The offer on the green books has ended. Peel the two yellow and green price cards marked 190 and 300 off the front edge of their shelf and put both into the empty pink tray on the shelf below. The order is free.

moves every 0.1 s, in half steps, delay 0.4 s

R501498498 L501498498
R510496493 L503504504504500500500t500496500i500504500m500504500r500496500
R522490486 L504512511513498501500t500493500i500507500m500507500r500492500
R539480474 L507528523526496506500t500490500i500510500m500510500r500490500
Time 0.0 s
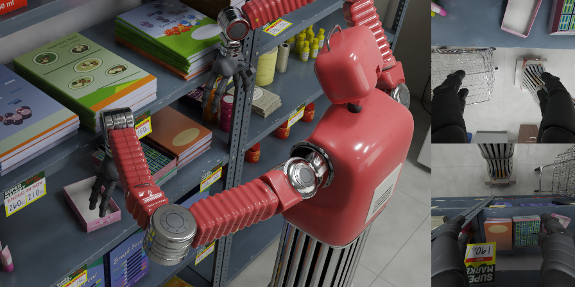C540 R532767622500600500435500424126t518426647i518574647m482574647r482426647e607682643 L464793541500600500565500576126t518574647i518426647m482426647r482574647e500747468

R555470462 L510542536539492507500t500490500i500510500m500510500r500490500
R566458458 L512550545549490508500t500491500i500511500m500511500r500490500
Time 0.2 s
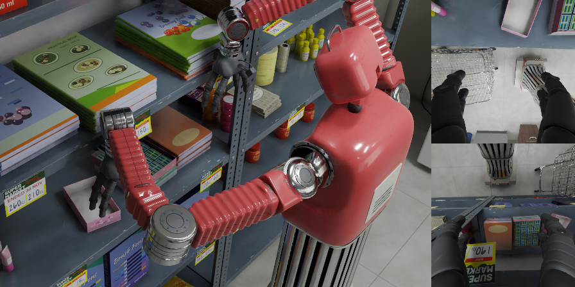C540 R532767622500600500435500424126t518426647i518574647m482574647r482426647e607682643 L464793541500600500565500576126t518574647i518426647m482426647r482574647e500747468

R565448464 L513552552556490508500t500493500i500511500m500511500r500489500
R559440473 L514548555557492511500t500495500i500511500m500511500r500489500
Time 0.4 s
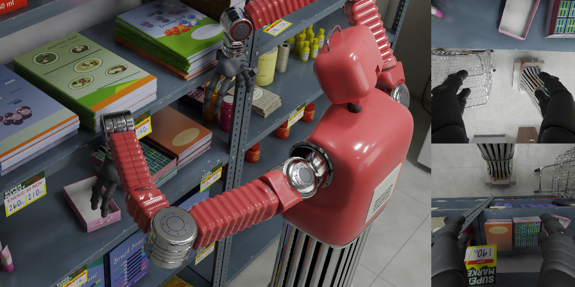C540 R535766620500600500435500424126t518426647i518574647m482574647r482426647e609681642 L464796543499600506564496577121t518568647i518432647m482432647r482568647e500748467

R553430481e551490517 L513544557558492512500t500495500i500511500m500511500r500489500
R544422490e545496526 L513536557558492512500t500494500i500511500m500511500r500489500
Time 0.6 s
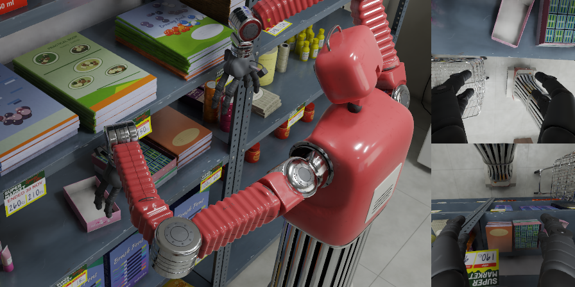C540 R541763616500600500435500424126t518426647i518574647m482574647r482426647e613678641 L465801548496598521562486577107t518562647i518438647m482438647r482562647e503752464

R533420500 L511526556557492511500t500493500i500511500m500511500r500489500
R522430504e526498510 L512520554557494511500t500492500i500512500m500512500r500488500
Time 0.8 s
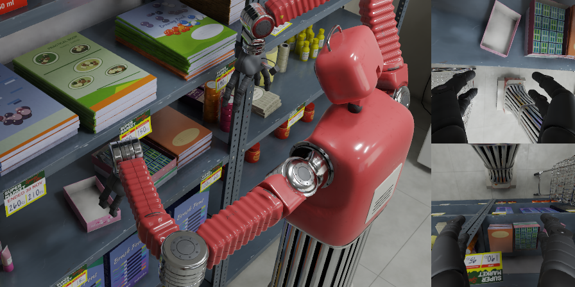C540 R548758612500600500435500424126t518426647i518574647m482574647r482426647e620675640 L466806554492591540560473575096t518557647i518445647m482445647r482555647e507756459

R516446503e513506519 L513514552556494513500t500491500i500512500m500512500r500488500e504496495
R507468503e501508521 L510508549552494511500t500491500i500512500m500512500r500488500e488486507
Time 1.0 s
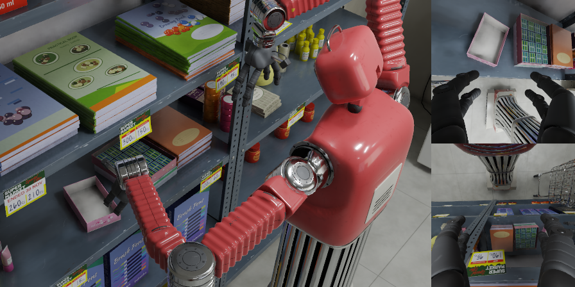C540 R553750610500600500435500424126t518426647i518574647m482574647r482426647e626674641 L467811561486580558559460570087t518554647i518452647m482452647r482549647e512760455

Re498504510 L511502547548496511500t500491500i500512500m500512500r500488500e475488519
R499496502 L509496542548496511500t500491500i500505500m500505500r500495500e465490528
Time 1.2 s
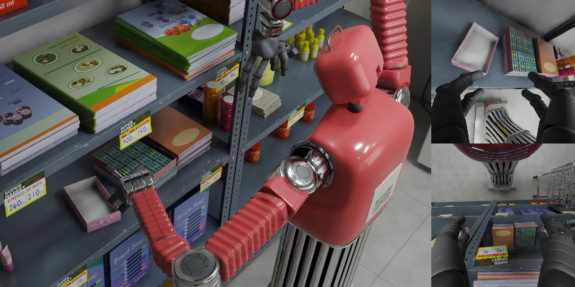C540 R557741611500600500435500424126t518426647i518574647m482574647r482426647e631673643 L468813567482567572559449562076t518550647i518458647m482458647r482542647e515762452

R501498498 L511492538546496510500t500490500i500506500m500506500r500494500
L511486538546496510500t500490500i500504500m500504500r500496500
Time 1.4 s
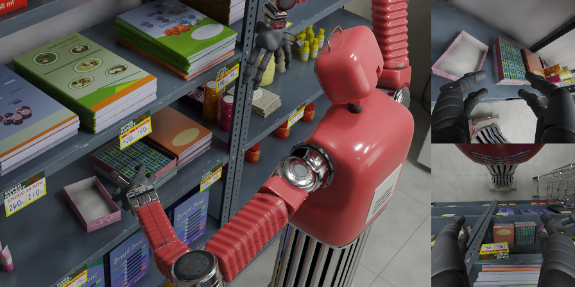C540 R558737611500600500435500424126t518426647i518574647m482574647r482426647e633674645 L470814573478551583561441553063t518544647i518465647m482465647r482535647e516762452

L509480537548496511500t500489500e450512554
L508474535551496513500t500494498i500510497m500510497r500490497e452526559
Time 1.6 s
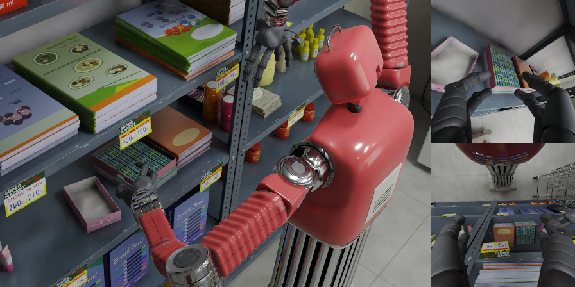C540 R558736612500600500435500424126t518426647i518574647m482574647r482426647e632674646 L470814578474535590563435543050t518538647i518472647m482472647r482528647e513761454

L510468531554498512500t500485494i500523491m500523491r500477491e452532566
L510460525558498512500t500499500i500501500m500501500r500499500e449532576
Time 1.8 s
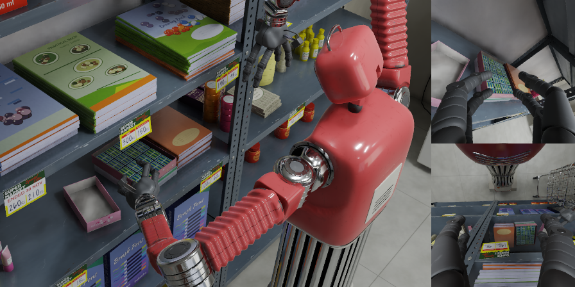C540 R558736611500600500435500424126t518426647i518574647m482574647r482426647e632674646 L471812582472518594565431532042t518532647i518474647m482474647r482526647e509760457

L509458518560500513500t500501502i500492503m500492503r500508503e457540573
L505450504558500512500e468538564
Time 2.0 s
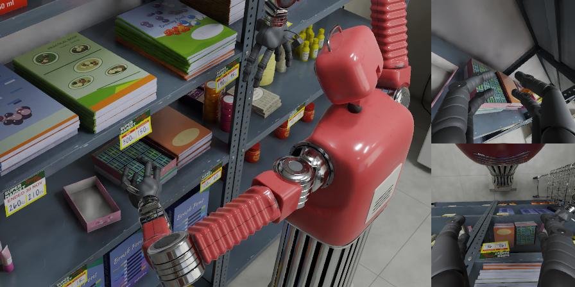C540 R558736612500600500435500424126t518426647i518574647m482574647r482426647e632674646 L472810586471501596567429521033t518526647i518477647m482477647r482523647e504761463

L505448489558500512500t500502501e475534559
L504444469558502512500
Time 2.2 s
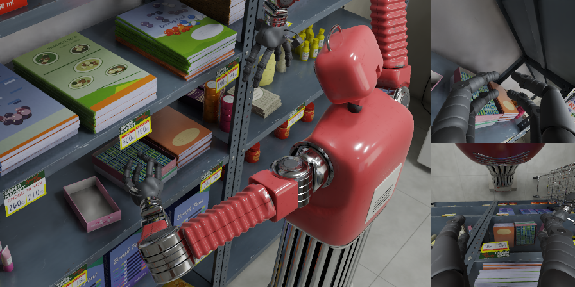C540 R558736611500600500435500424126t518426647i518574647m482574647r482426647e632674646 L473806589471481594570429507013t518518644i518489642m482489642r482511642e499764469

L504446449558504509500i500499500m500499500r500501500
L500452429555506506500
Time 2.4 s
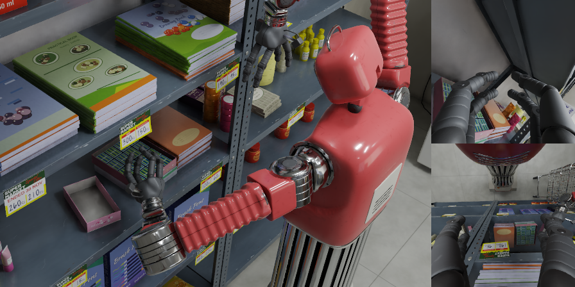C540 R558736612500600500435500424126t518426647i518574647m482574647r482426647e632674646 L474801591472460587573433493025t518522646i518481646m482481646r482519646e494768477

L496458414550506506500
L495468420540506505500e510516487
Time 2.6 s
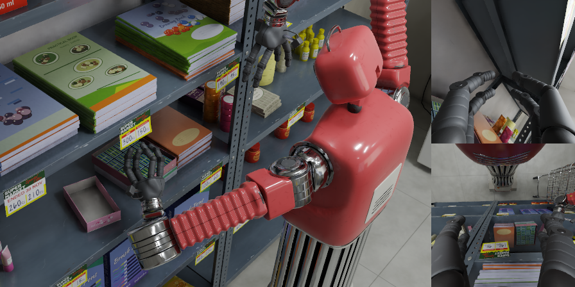C540 R558736611500600500435500424126t518426647i518574647m482574647r482426647e632674646 L474795589475442577576439479029t518523647i518478647m482478647r482522647e491771483

L498478439527504504500e512514484
L501488465515502500500e508510488
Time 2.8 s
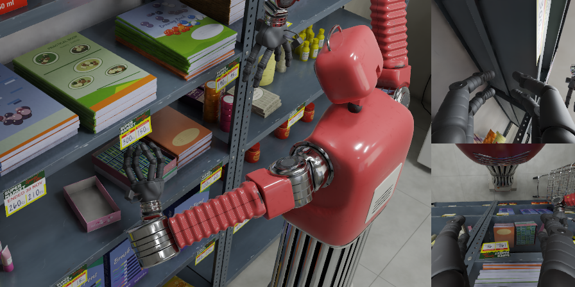C540 R558736612500600500435500424126t518426647i518574647m482574647r482426647e632674646 L475790582478427564577447466030t518523647i518477647m482477647r482523647e490774486

L500494485
hold
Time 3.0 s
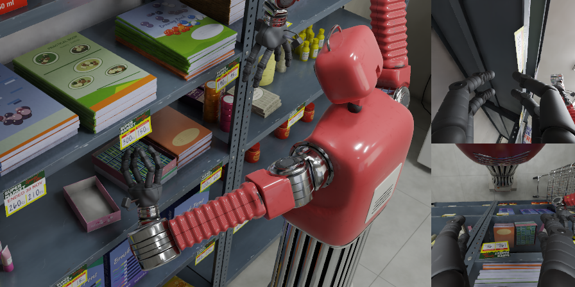C540 R558736611500600500435500424126t518426647i518574647m482574647r482426647e632674646 L474785573481416551578455455030t518523647i518477647m482477647r482523647e491776486

hold
hold
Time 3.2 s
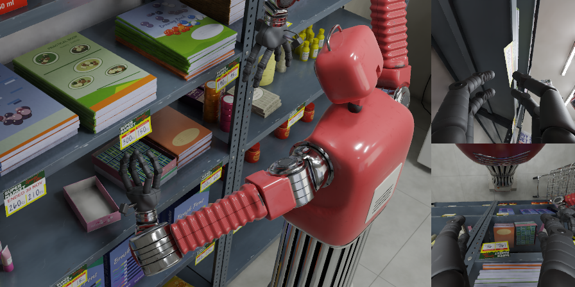C540 R558736611500600500435500424126t518426647i518574647m482574647r482426647e632674646 L474784567483412545577460451030t518523647i518477647m482477647r482523647e492777484

hold
hold
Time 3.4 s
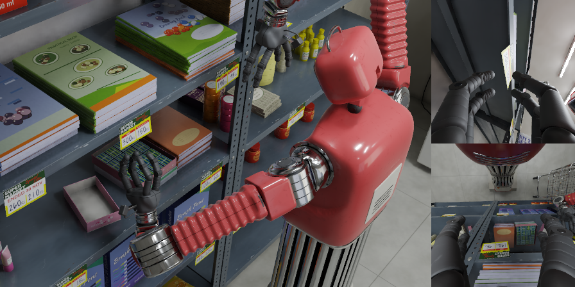C540 R558736611500600500435500424126t518426647i518574647m482574647r482426647e632675646 L474784566482412543577460450030t518523647i518477647m482477647r482523647e493778483

R503496499 L502496501
hold
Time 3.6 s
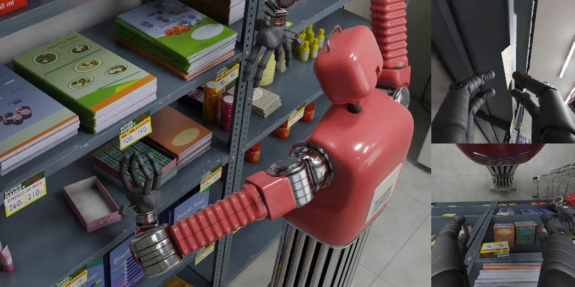C540 R558736611500600500435500424126t518426647i518574647m482574647r482426647e632675646 L474784566482412543577460450030t518523647i518477647m482477647r482523647e493778483

L501496498
hold
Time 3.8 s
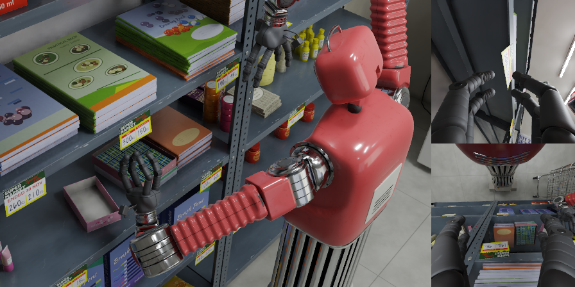C540 R558736611500600500435500424126t518426647i518574647m482574647r482426647e632674646 L474784566482412543577460450030t518523647i518477647m482477647r482523647e493778483

hold
L496488505499500502500
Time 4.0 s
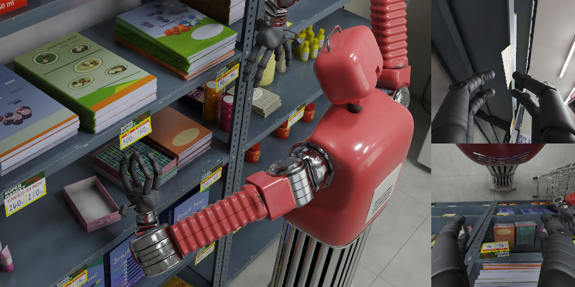C540 R558736611500600500435500424126t518426647i518574647m482574647r482426647e632674646 L474783566482412543577460450030t518523647i518477647m482477647r482523647e493778483

L489478508499502502500
L486466511499502502500
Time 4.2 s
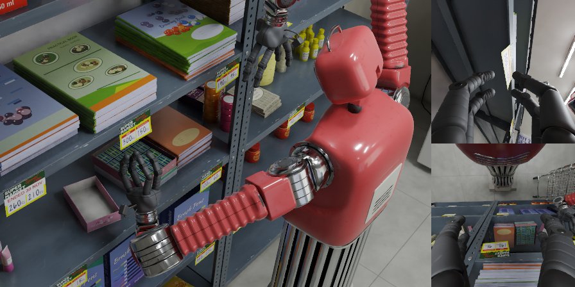C540 R558736611500600500435500424126t518426647i518574647m482574647r482426647e632674646 L474783566482412543577460450030t518523647i518477647m482477647r482523647e493777483

R501498498 L486458511
L495454506499500502500
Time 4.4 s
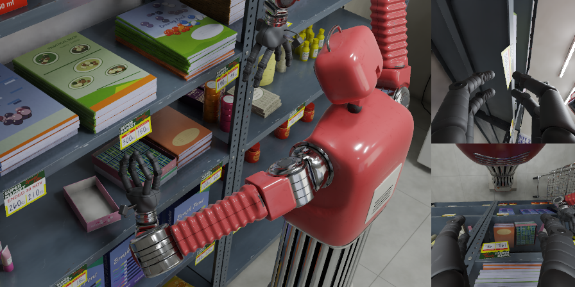C540 R558736611500600500435500424126t518426647i518574647m482574647r482426647e632674646 L474783566482412543577460450030t518523647i518477647m482477647r482523647e493777483

L501456503
L504462502
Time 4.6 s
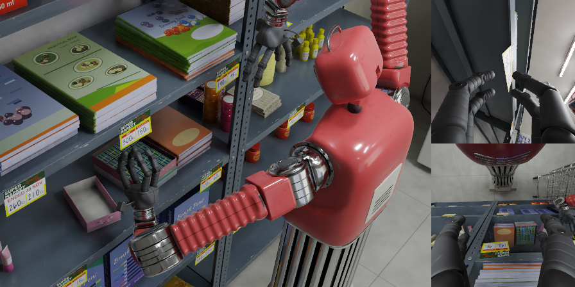C540 R558736611500600500435500424126t518426647i518574647m482574647r482426647e632674646 L472781567484412544577461450030t518523647i518477647m482477647r482523647e493777483

L502472501
hold
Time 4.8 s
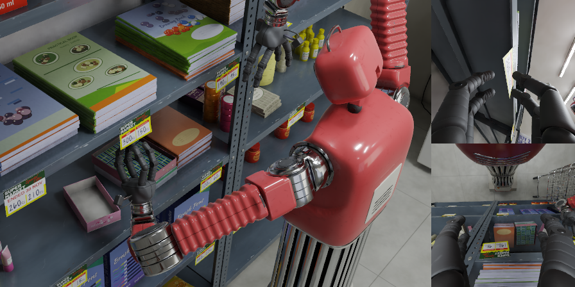C540 R558736611500600500435500424126t518426647i518574647m482574647r482426647e632674646 L471776569484412544577461450030t518523647i518477647m482477647r482523647e493775482

L503494499
hold
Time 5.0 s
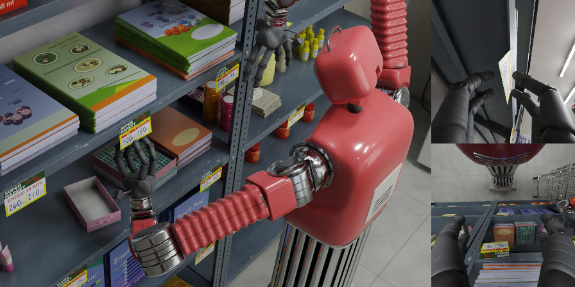C540 R558736611500600500435500424126t518426647i518574647m482574647r482426647e632674646 L471772569484412544577461450030t518523647i518477647m482477647r482523647e493773480

Lt500496500i500504500m500504500r500496500
Lt500495500i500506500m500506500r500494500
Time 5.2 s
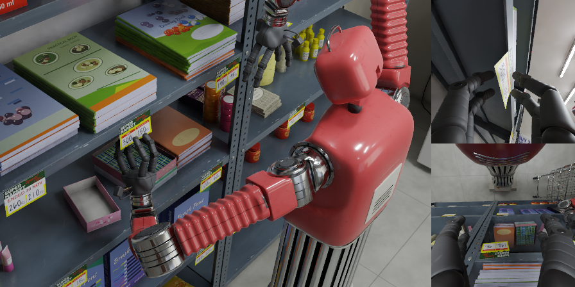C540 R558736611500600500435500424126t518426647i518574647m482574647r482426647e632674646 L471769569484412544577461450030t518523647i518477647m482477647r482523647e494772479

Lt500495500
Lt500495500i500506500m500506500r500494500
